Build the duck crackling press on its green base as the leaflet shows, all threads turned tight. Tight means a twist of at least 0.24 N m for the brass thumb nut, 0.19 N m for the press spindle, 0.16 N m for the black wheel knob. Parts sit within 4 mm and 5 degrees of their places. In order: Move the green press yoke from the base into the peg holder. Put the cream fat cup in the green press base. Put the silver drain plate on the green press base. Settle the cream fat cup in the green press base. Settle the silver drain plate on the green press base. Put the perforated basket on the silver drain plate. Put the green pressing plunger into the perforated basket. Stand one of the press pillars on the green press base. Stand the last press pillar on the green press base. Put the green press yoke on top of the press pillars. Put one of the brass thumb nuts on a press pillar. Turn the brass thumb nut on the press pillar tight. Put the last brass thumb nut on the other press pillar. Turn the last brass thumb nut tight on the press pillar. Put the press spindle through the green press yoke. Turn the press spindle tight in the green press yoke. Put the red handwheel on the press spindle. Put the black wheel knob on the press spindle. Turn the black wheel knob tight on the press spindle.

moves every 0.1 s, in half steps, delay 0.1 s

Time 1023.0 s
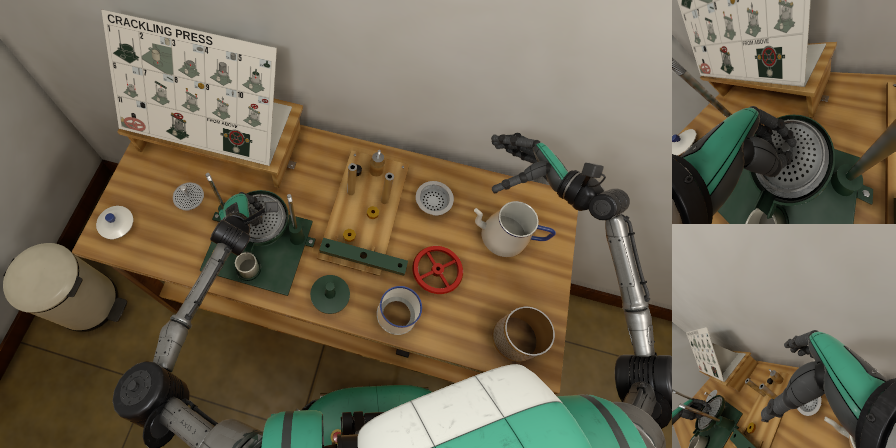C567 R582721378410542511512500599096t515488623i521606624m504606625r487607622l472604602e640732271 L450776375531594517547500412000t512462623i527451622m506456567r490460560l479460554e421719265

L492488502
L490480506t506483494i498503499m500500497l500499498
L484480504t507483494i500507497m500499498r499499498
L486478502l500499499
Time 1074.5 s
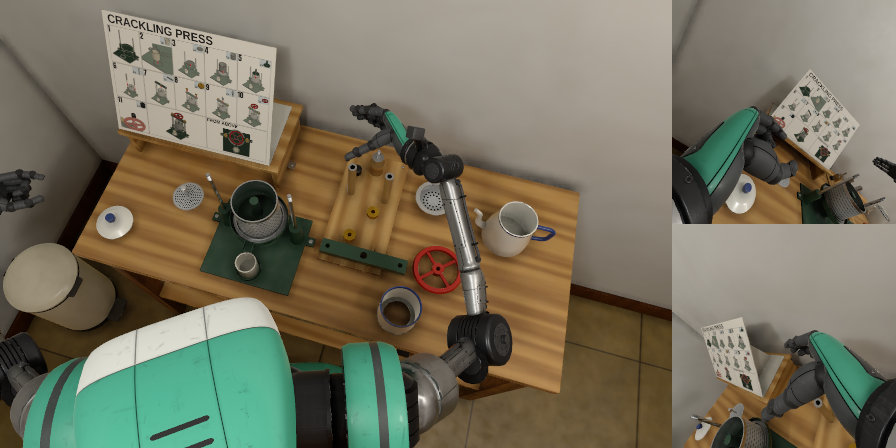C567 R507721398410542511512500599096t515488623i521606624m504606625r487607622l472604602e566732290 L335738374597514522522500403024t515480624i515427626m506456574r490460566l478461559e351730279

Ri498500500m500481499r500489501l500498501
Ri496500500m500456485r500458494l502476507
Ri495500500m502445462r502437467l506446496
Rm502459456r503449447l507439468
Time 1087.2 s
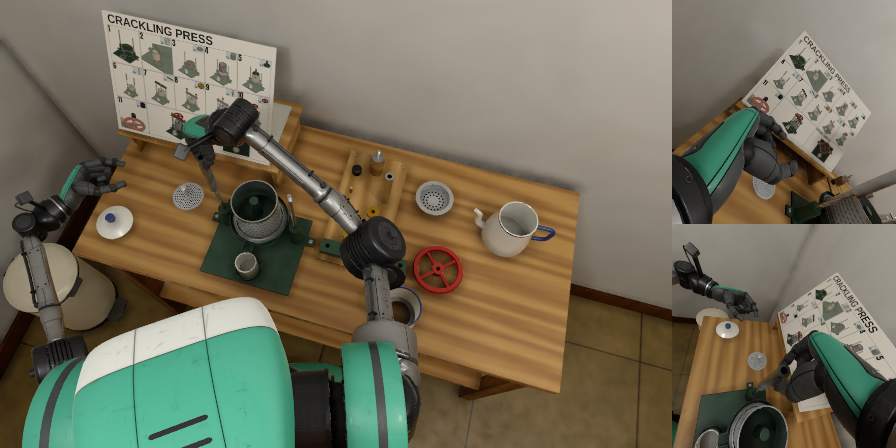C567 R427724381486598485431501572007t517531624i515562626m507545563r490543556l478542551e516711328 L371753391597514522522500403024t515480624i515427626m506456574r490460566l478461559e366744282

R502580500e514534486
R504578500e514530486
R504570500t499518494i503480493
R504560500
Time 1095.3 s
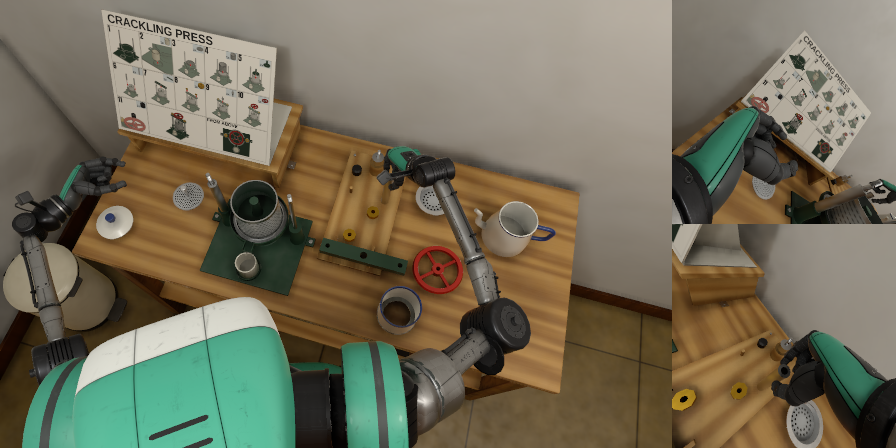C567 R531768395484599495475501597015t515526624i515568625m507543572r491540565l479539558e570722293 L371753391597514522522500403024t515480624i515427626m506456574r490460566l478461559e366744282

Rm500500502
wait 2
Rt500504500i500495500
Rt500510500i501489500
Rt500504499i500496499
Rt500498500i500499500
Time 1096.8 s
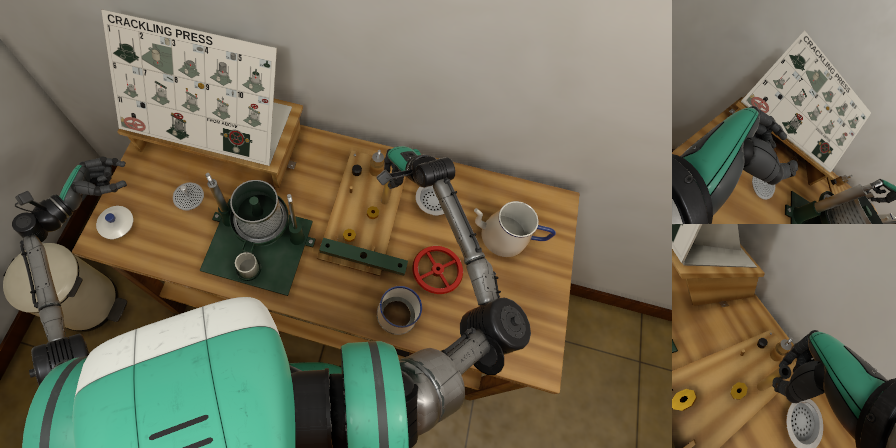C567 R531768395484599495475501597007t515531624i515561625m507544569r490540561l479539555e570722293 L371753391597514522522500403024t515480624i515427626m506456574r490460566l478461559e366744282

Rm500500497l500500498
Rt500504499i500496499m500500499r500500499l500500499
Rt501500500i500499500m500500502r500500502l500500501
Rt500499500i500500499m500500502r500500502
Rt500499500i500501500
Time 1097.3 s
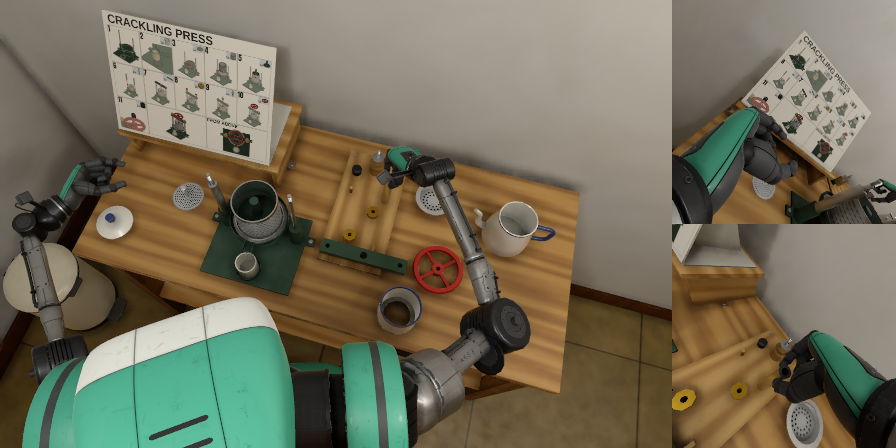C567 R531768395484599495475501597009t515529624i515563625m507544567r490540560l479539554e570722293 L371753391597514522522500403024t515480624i515427626m506456574r490460566l478461559e366744282

Rt500498500i500502500
Rt500498500i500502500
Rt500497500i500503500
Rm500500501l501500501
Rm500500502r500500501
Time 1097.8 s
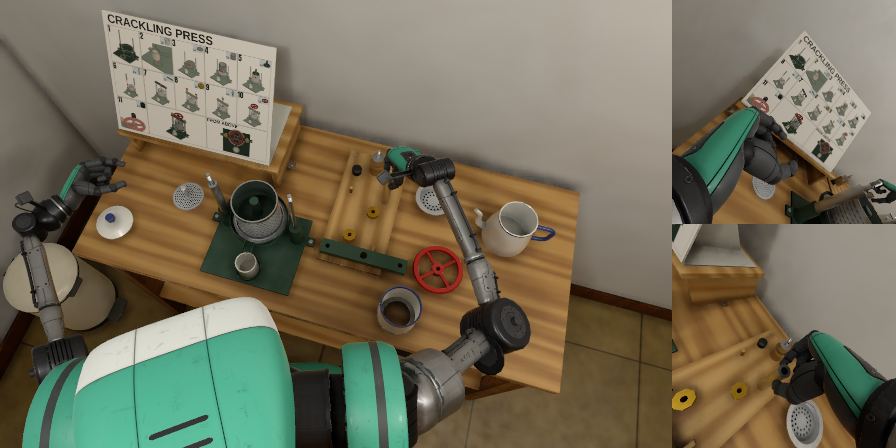C567 R531768395484599495475501597014t515526624i515566625m507544568r490540560l479539554e570722293 L371753391597514522522500403024t515480624i515427626m506456574r490460566l478461559e366744282

Rt500499500i500501500m500499503r500500503l500500503
Ri500501500m499499503r500501503
R502498500i500501500m499499503r500501503l500500503
Rr500500502
Rm500501502r500500502l500500502
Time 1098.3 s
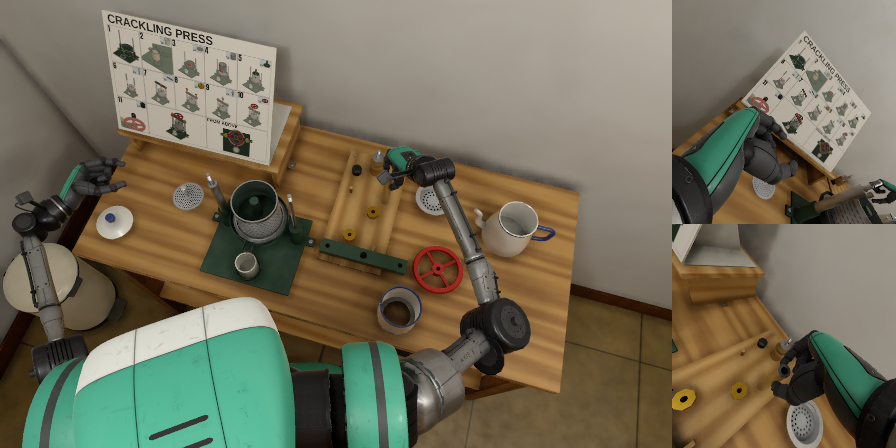C567 R531768395484599495475501597015t515525624i515568625m506543572r490541564l479539557e570722293 L371753391597514522522500403024t515480624i515427626m506456574r490460566l478461559e366744282

R500500500
hold
Rm500500501
Rm500500501
hold
Rt500505500i500495500
Rt500510500i500490500
Rt500505499i500495499
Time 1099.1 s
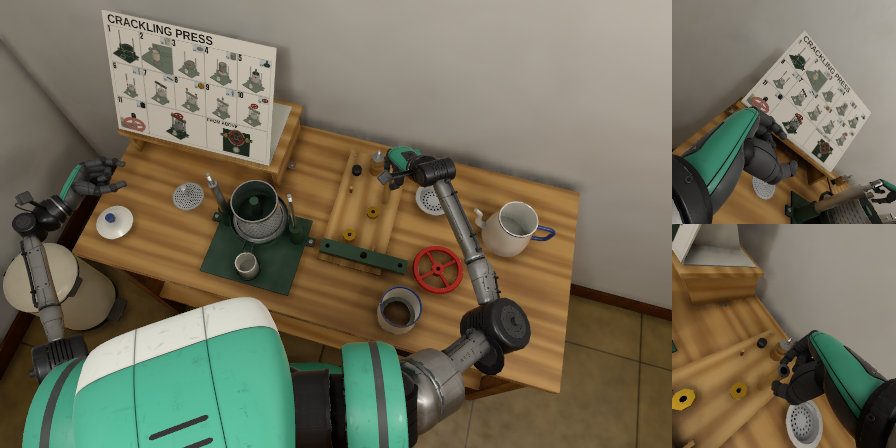C567 R531768395484599495475501597012t515528624i515566626m506543574r490541566l478539559e570722293 L371753391597514522522500403024t515480624i515427626m506456574r490460566l478461559e366744282

Rt500500499i500498500
Rt501507498i501492498m500500499r500500499l501500499
Rt502515496i503485495m500500497r500500497l501500497
Rt502520494i503481493
Rm500500497r500500497
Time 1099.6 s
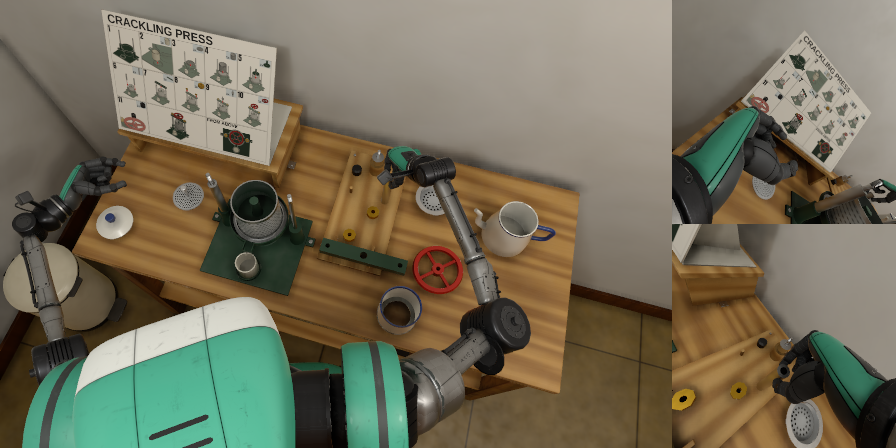C567 R531768395484599495475501597008t515530624i516562625m506543573r490541565l479539558e570722293 L371753391597514522522500403024t515480624i515427626m506456574r490460566l478461559e366744282

Rt502520493i503482493m500500497r500500497l500500498
Rm500500497l500500498
Rm500500497r499500497l500501498
Rt502519494m500500497r499500497l501501498
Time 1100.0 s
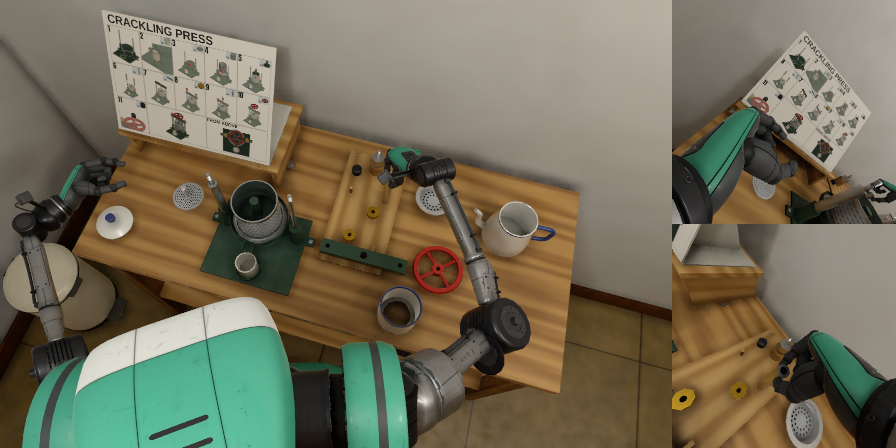C567 R531768395484599495475501597007t515531624i517562625m507544569r491541561l479539555e570722293 L371753391597514522522500403024t515480624i515427626m506456574r490460566l478461559e366744282

hold
R500484500m500500497r500501498l500501498
R500460500
R492434492502498502500
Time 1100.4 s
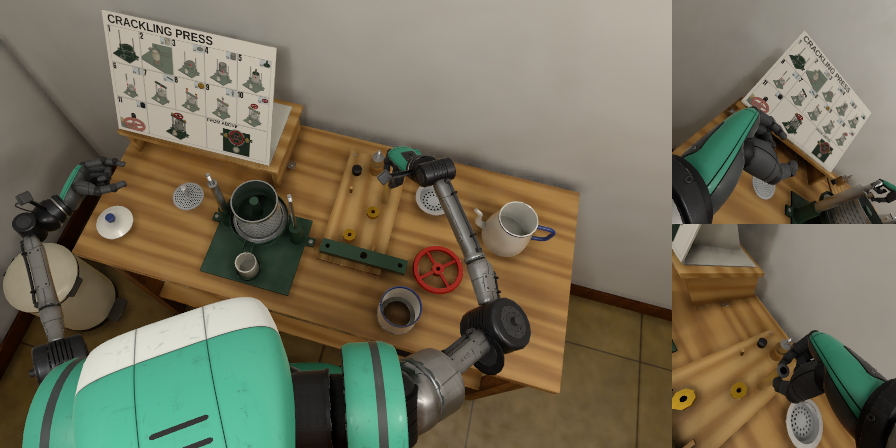C567 R531767395484599495475501597007t515531624i517562625m507544566r490541558l479541553e570722293 L371753391597514522522500403024t515480624i515427626m506456574r490460566l478461559e366744282

R480416480506492504500m500501498r500501498l500501499
R466412464510486508500
R450418450512482514500
R440426440514478518500
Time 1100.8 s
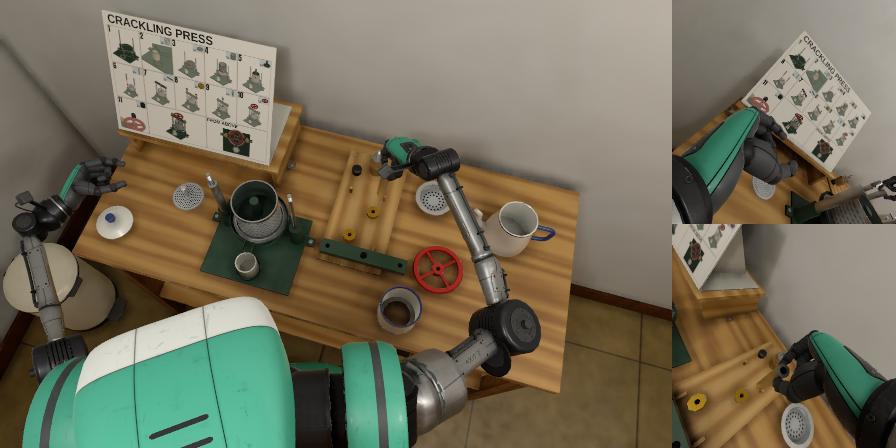C567 R527751392481598499471496596007t515531624i517562625m507544563r490542556l478542551e574718291 L371753391597514522522500403024t515480624i515427626m506456574r490460566l478461559e366744282

R436426438516476518500
R436426438516476518500
R436426438516476518500
R436428438516476518500t503519493r500501500
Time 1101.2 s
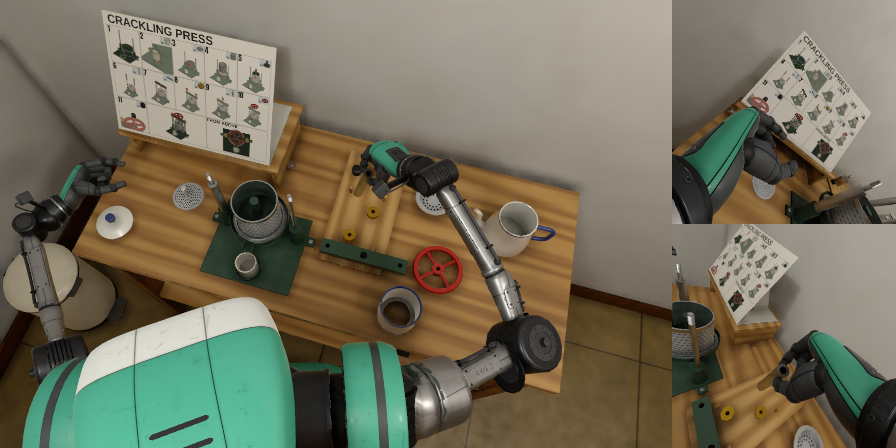C567 R514736380470595506458481589007t515531624i517562625m507545563r490542556l478542551e580714284 L371753391597514522522500403024t515480624i515427626m506456574r490460566l478461559e366744282

R436428440516476518500
R440430442514478518500e512478484
R444434446514480516500e510484486
R450442452512482516500
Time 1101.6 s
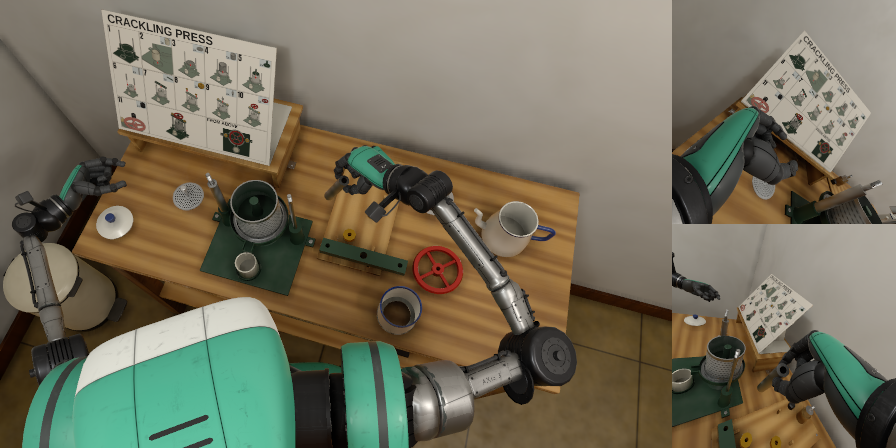C567 R501721368457590511447465578007t516531624i517562625m507545563r490543556l478542551e583710279 L371753391597514522522500403024t515480624i515427626m506456574r490460566l478461559e366744282

R458452460510484514500
R468462470508486510500
R476472478506490508500
R484480486504494506500
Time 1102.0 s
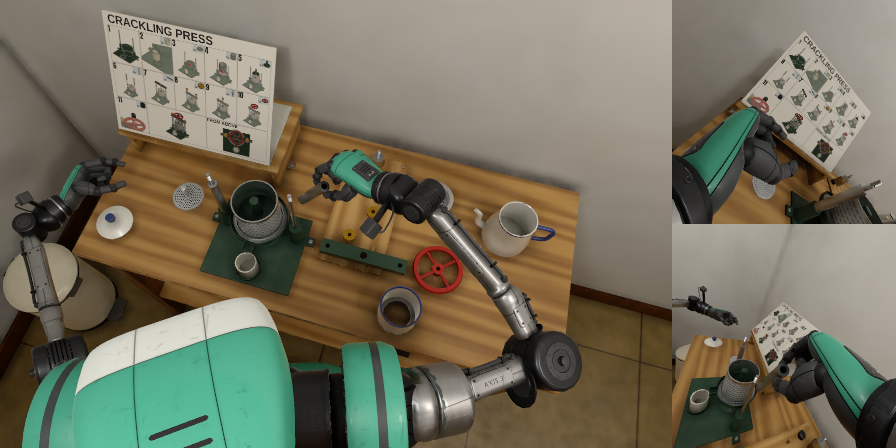C567 R491710359449585513442455568007t516531624i517562625m507545563r490543556l478542551e583709278 L371753391597514522522500403024t515480624i515427626m506456574r490460566l478461559e366744282

R492490492
R496494496502498502500
hold
hold
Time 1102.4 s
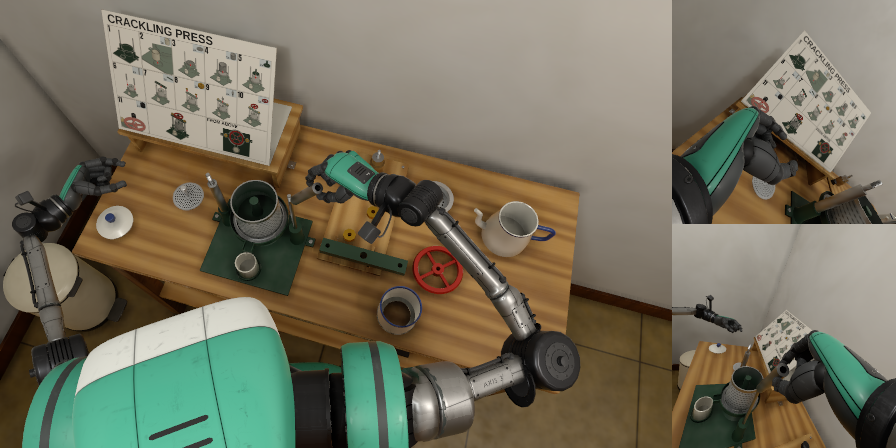C567 R489708357446583513442452565007t516531624i517562625m507545563r490543556l478542551e583709278 L371753391597514522522500403024t515480624i515427626m506456574r490460566l478461559e366744282

hold
hold
hold
R500504504
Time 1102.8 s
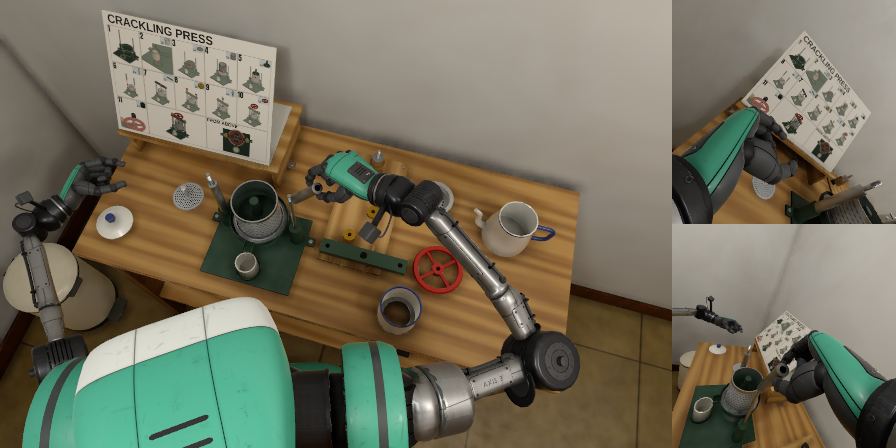C567 R489707357446583513442451565007t516531624i517562625m507545563r490543556l478542551e583710278 L371753391597514522522500403024t515480624i515427626m506456574r490460566l478461559e366744282

R498510508
R494510508
R492508506
R490504506
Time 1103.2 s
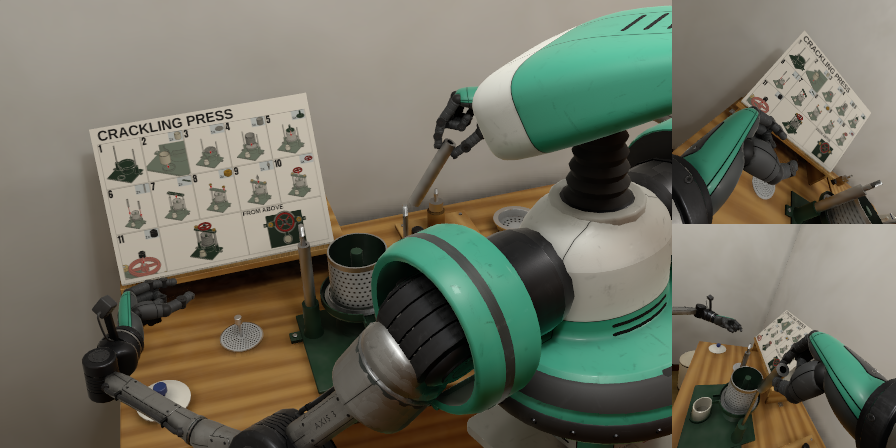C533 R535650533446583485417451528007t516531624i517562625m507545563r490543556l478542551e656652510 L416694503573514567567500426024t515480624i515427626m506456574r490460566l478461559e467685406

R488502500
R488500500
R488500500
R488500500
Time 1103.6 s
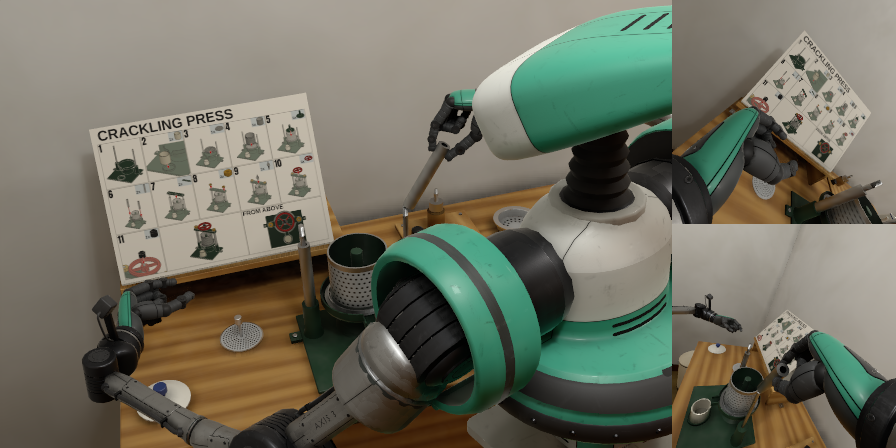C533 R532651533446583485417451528007t516531624i517562625m507545563r490543556l478542551e653654511 L416694503573514567567500426024t515480624i515427626m506456574r490460566l478461559e467685406

R489500499
hold
R498500499t502518494i501481493
R500500500
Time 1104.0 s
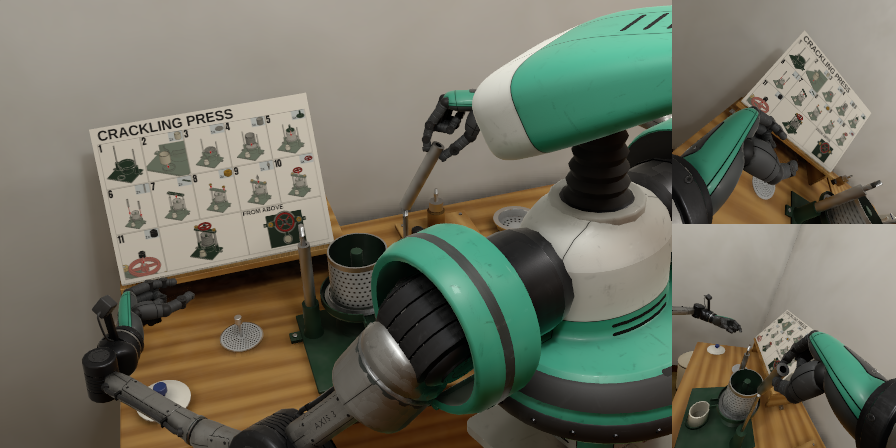C533 R530651533446583485417451528007t517532623i517562625m507545563r490543556l478542551e651655512 L416694503573514567567500426024t515480624i515427626m506456574r490460566l478461559e467685406

hold
hold
hold
R494494503500500496500
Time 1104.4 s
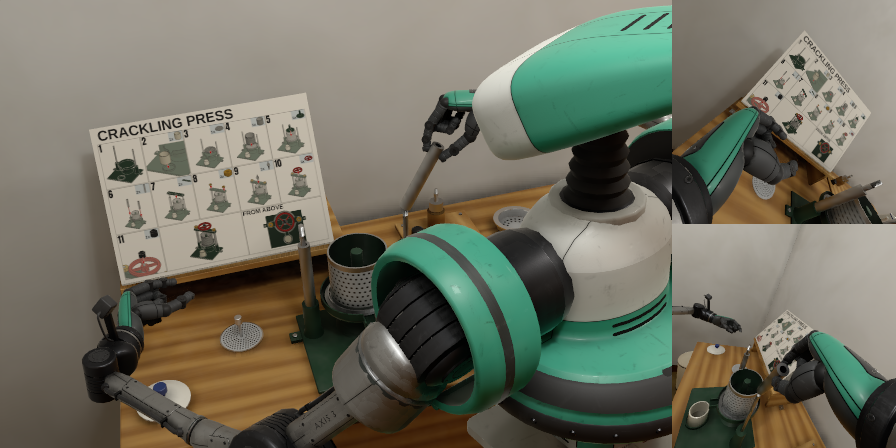C533 R530651533446583485417451528007t518532624i515562625m507545563r490543556l478542551e651655512 L416694503573514567567500426024t515480624i515427626m506456574r490460566l478461559e467685406

R485490506500500491500
R479488504500502484500
R477492503499502477500
R476492502500500472500t499518494
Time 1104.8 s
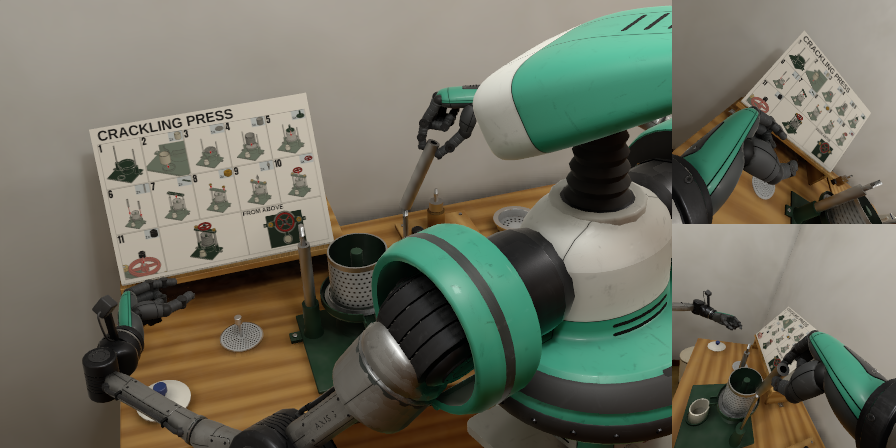C533 R528650534452586485414457528007t518532624i515562625m507545563r490543556l478542551e646656516 L416694503573514567568500426024t515480624i515427626m506456574r490460566l478461559e467685406

R474494501499500469500
R475498500499500469500
R478500499499500474500
R487500499500500484500
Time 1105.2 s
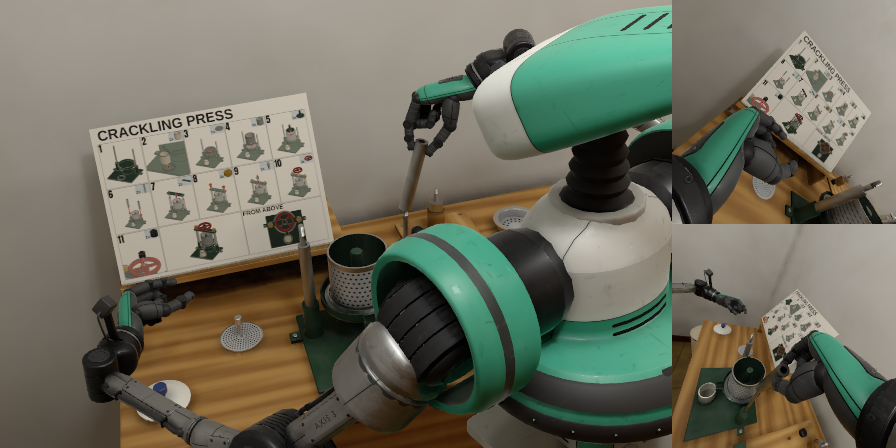C533 R523650534471594483407477528007t517531624i515562625m507545563r490543556l478542551e632653524 L416694504573514567568500426024t515480624i515427626m506456574r490460566l478461559e467685406

hold
hold
R503498499
hold
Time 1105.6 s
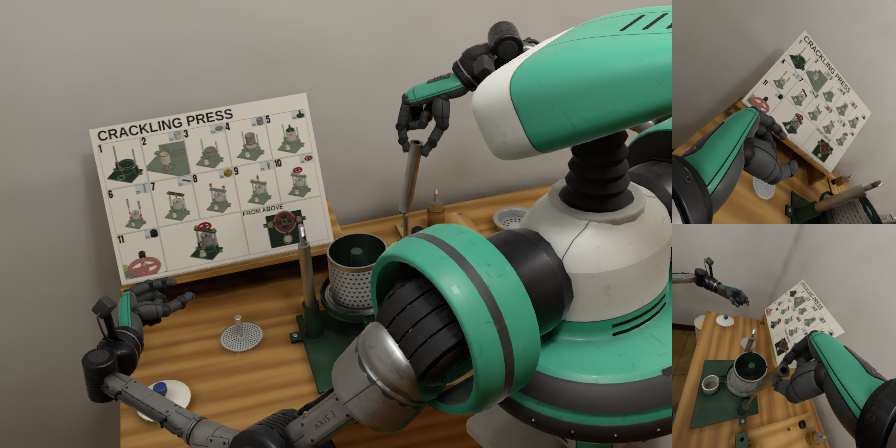C533 R522650534478596483406483528007t516531624i515562625m507545563r490543556l478542551e627652526 L416694503573514567567500426024t515480624i515427626m506456574r490460566l478461559e467685406

hold
hold
hold
R492500498499500490500
R483504497498500483500t499518495i503480493
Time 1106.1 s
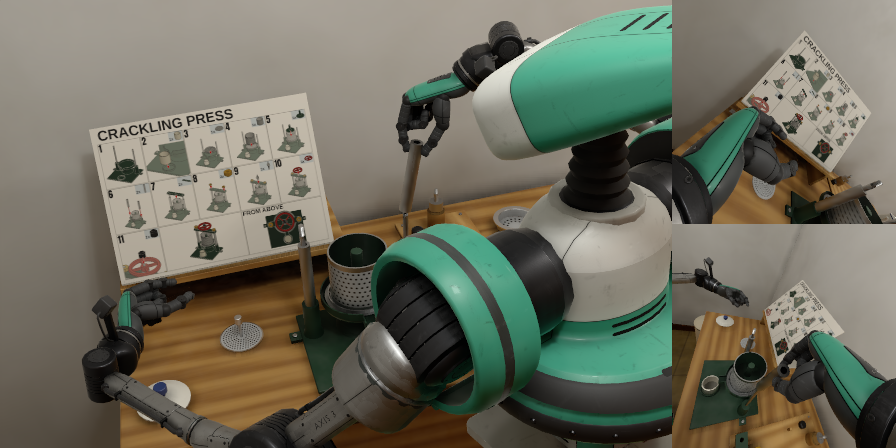C533 R522650534478596483405484528007t516531624i515562625m507545563r490543556l478542551e627652526 L416694503573514567567500426024t515480624i515427626m506456574r490460566l478461559e467685406

R478504499498500478500
R483508502497500480500
R490508501499500486500
R496508500t502520493
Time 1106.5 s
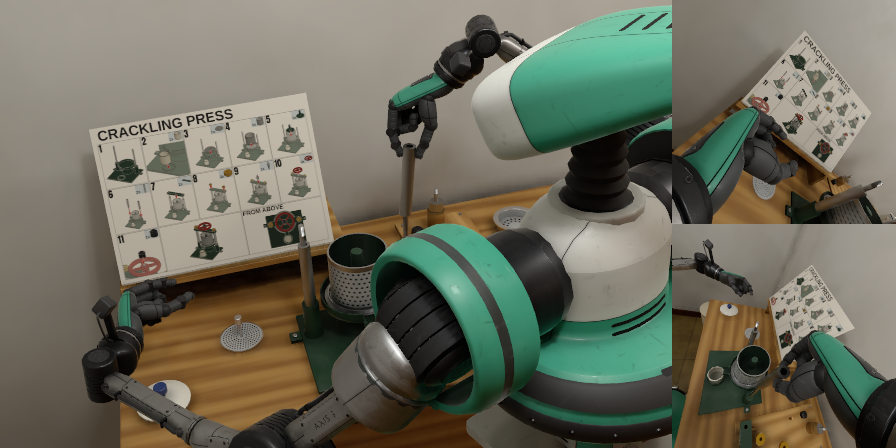C533 R518652534492598481404498528008t514530624i515561625m507544563r490543556l478542551e618649528 L416694504573514567568500426024t515480624i515427626m506456574r490460566l478461559e467685406

R498508499502500497500
R501510498
hold
hold
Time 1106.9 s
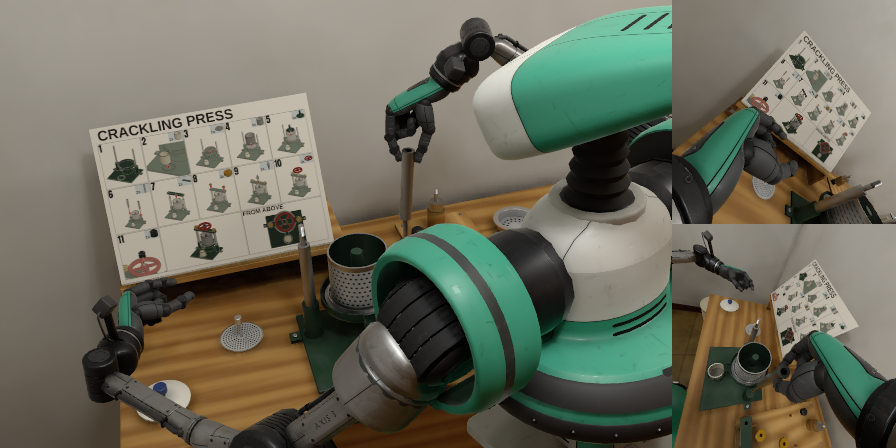C533 R518654534495598482404500528007t514531624i515562625m507544563r490543556l478542551e617649529 L416694503573514567567500426024t515480624i515427626m506456574r490460566l478461559e467685406

hold
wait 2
R496516500
R493536501498500499500
R494558499
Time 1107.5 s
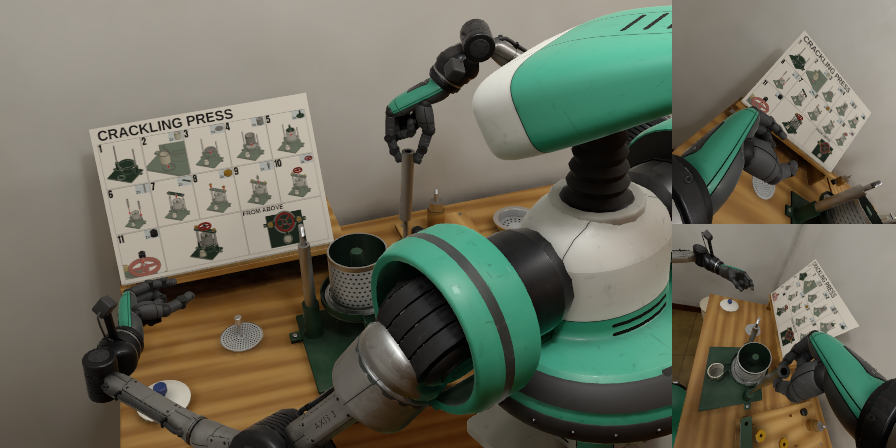C533 R518655534495598482404500528007t514531624i515562625m507544563r490543556l478542551e617650529 L416694503573514567567500426024t515480624i515427626m506456574r490460566l478461559e467685406

R498570499
R500578500
R500580500
R502580501e524524486
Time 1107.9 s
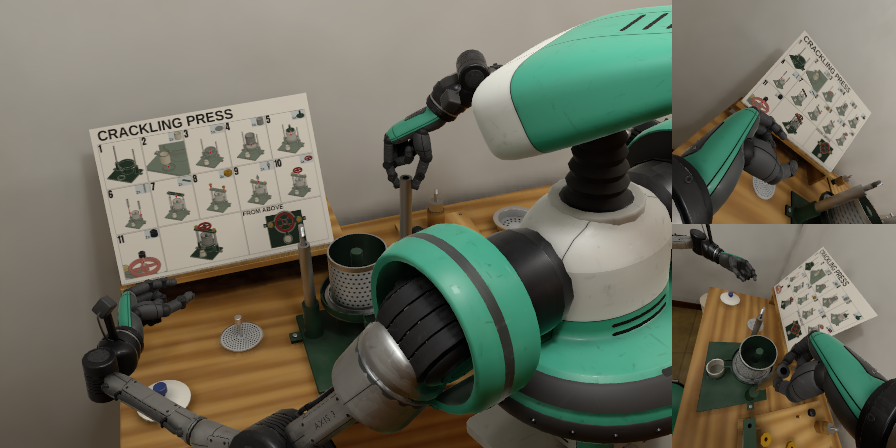C533 R517669534495598481404501528007t515531624i515562625m507544563r490543556l478542551e620655526 L416694503573514567567500426024t515480624i515427626m506456574r490460566l478461559e467685406

R503578499e523522488
R503570499e519520487
R503560499
R502542501
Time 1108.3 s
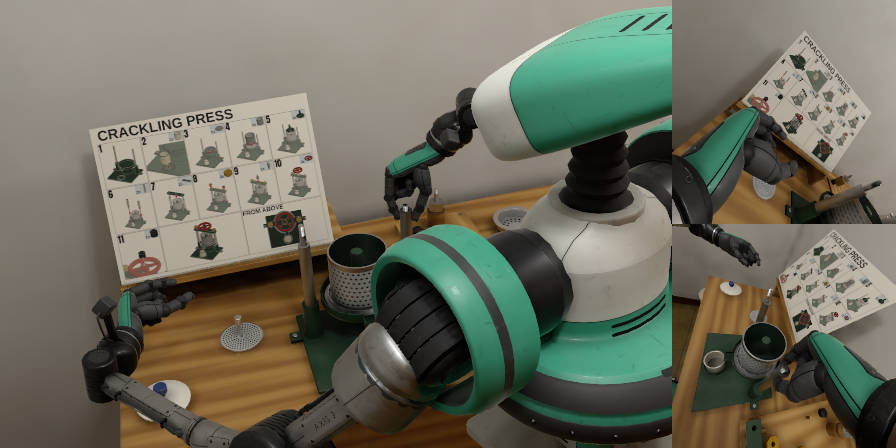C533 R516685533495598481404500528007t515532624i515562626m507544563r490543556l478542551e623660523 L416694503573514567567500426024t515480624i515427626m506456574r490460566l478461559e467685406

R502528501
R503514499
hold
Rt502518494
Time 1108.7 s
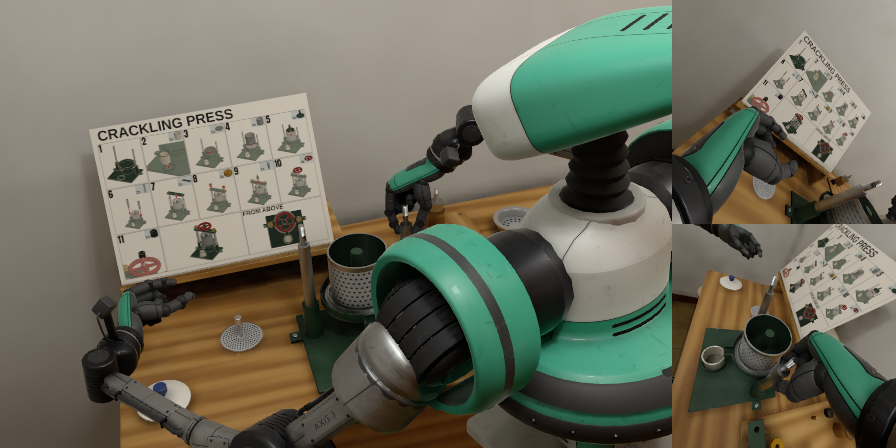C533 R516691533495598481404500528007t515532624i515562625m507544563r490543556l478542551e624662522 L416694503573514567567500426024t515480624i515427626m506456574r490460566l478461559e467685406

hold
hold
R500500500
hold
hold
hold
R500500500
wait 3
Rt500513496i502486495
Rt500504499i501496499
Rt500499500i500501500
Rt500499500i500501500
Rt500498500i500502500
Rt500498500i500502500
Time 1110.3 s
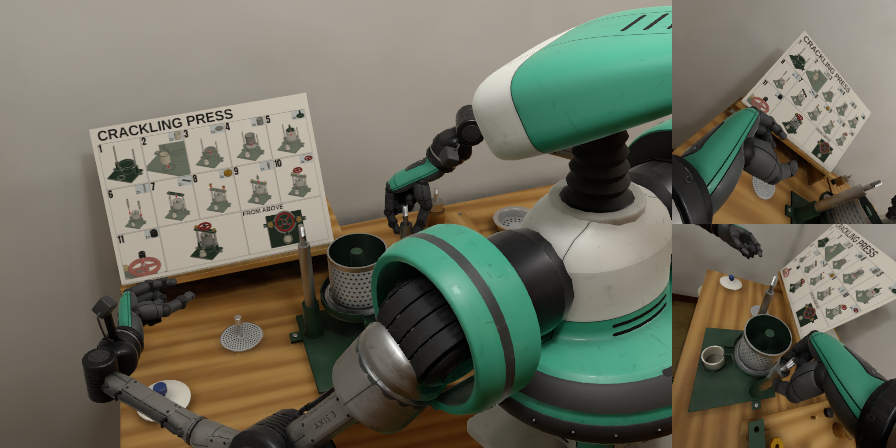C533 R516691533495598481404500528010t515529624i515565626m507545563r490543556l478542551e624662522 L416694503573514567567500426024t515480624i515427626m506456574r490460566l478461559e467685406

Rt500494500i500506500m500500502r500499502l500499501
Rt500491500i500509500m500500504r500500504l500498503
Rt500492500m500500506r500499503l501498506
Rm500500506r500498506l500499504
Rm500500506r500498505l500500502
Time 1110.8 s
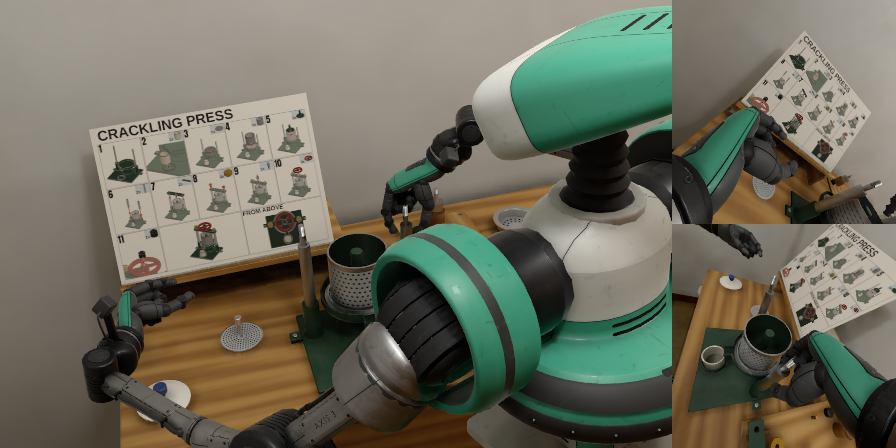C533 R516691533495598481404500528023t515521624i515573626m507544567r490542559l478540554e624662522 L416694503573514567567500426024t515480624i515427626m506456574r490460566l478461559e467685406

Rm500499505r500499505l500500502
Rr500500502
Rr500500502
Rl501500501
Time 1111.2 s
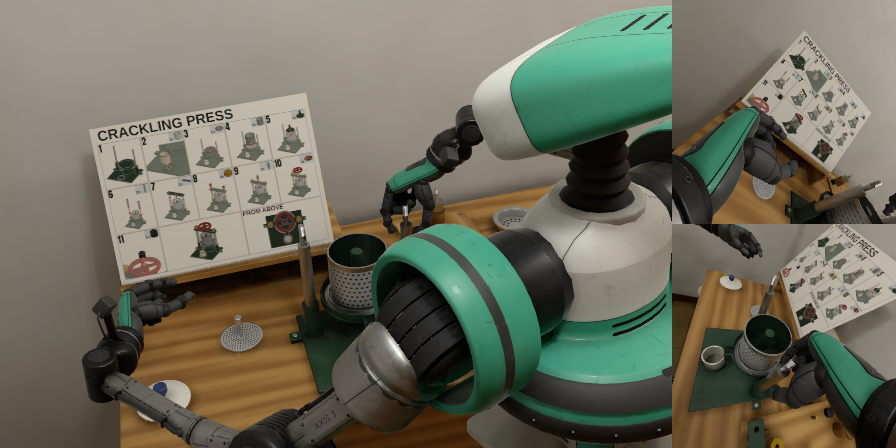C533 R516691533495598481404500528025t515519624i515574626m507543574r490540566l478540558e624662522 L416694503573514567567500426024t515480624i515427626m506456574r490460566l478461559e467685406

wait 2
Rl500499501
Lt500504501i501494501m499500506
Lt500514502i502484501m499496523
Lt500524501i505476500m498472544
Lt501526498i506477499m500450543
Lt501519497i506484498m499446527
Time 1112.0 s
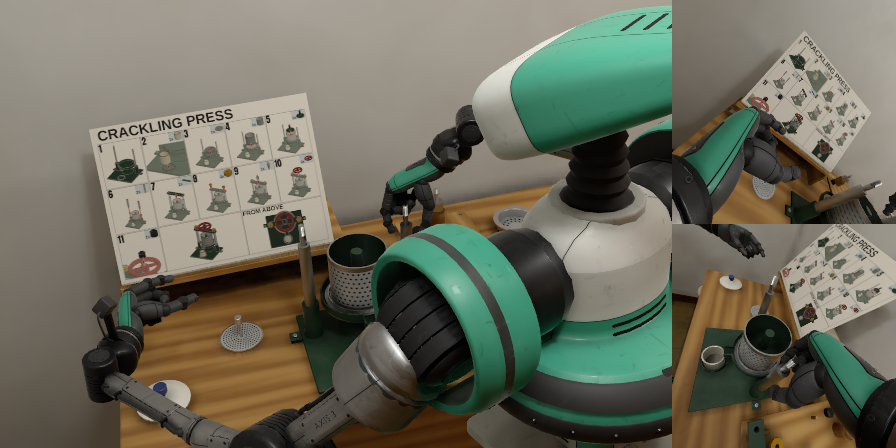C533 R516691533495598481404500528025t515519624i515574626m507543574r490540566l479539559e624662522 L416694503573514567567500426048t514494626i517411627m505451600r490460566l478461559e467685406

Li504492498m502466507
Lm502482500
hold
R500496500 L505496498499502502500t500497501i500505501m501503500
